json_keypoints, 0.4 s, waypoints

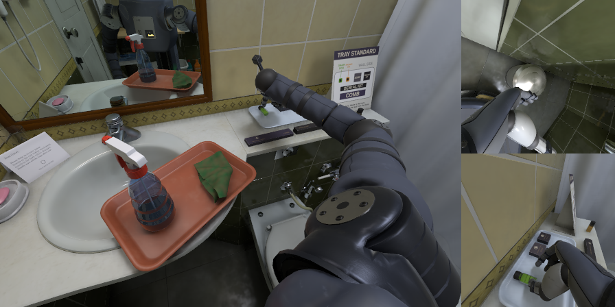R 533 -684 880, 50 -18 -84, -34 -94 0, 15, tips 15 25 124, 15 68 125, 6 43 73, -10 40 65, -21 39 59. L 260 243 483, 69 -70 -20, -22 -46 86, 96, tips 15 12 123, 21 -106 124, 4 -106 125, -13 -107 122, -28 -104 102. Base. Head -44 43. Camera 110 -57 1286, 53 -51 -68, -69 -72 0
{"right": {"points": [472.7, -661.7, 981.2, 539.0, -667.1, 879.7, 527.0, -700.5, 879.9], "thumb": [14.9, 25.0, 123.6], "index": [15.3, 67.7, 124.8], "middle": [6.3, 43.3, 73.5], "ring": [-9.9, 40.4, 65.2], "little": [-21.5, 39.3, 59.2]}, "left": {"points": [177.4, 327.0, 506.5, 247.5, 216.8, 532.9, 272.5, 269.7, 432.7], "thumb": [15.1, 12.0, 123.1], "index": [21.1, -105.7, 124.2], "middle": [4.0, -106.2, 125.3], "ring": [-12.5, -106.9, 121.5], "little": [-28.1, -104.4, 102.2]}, "base": [0.0, 0.0, 0.000], "head": [-0.766, 0.749]}

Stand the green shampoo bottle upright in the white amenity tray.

{"right": {"points": [474.0, -658.5, 980.3, 540.5, -661.2, 878.6, 527.4, -698.1, 878.6], "thumb": [15.0, 23.2, 124.6], "index": [15.4, 70.7, 125.7], "middle": [6.2, 43.6, 73.5], "ring": [-9.9, 40.4, 66.0], "little": [-21.2, 39.4, 59.9]}, "left": {"points": [177.3, 326.9, 506.6, 247.3, 216.7, 533.0, 272.3, 269.6, 432.9]}, "base": [0.1, 0.0, 0.000], "head": [-0.763, 0.748]}
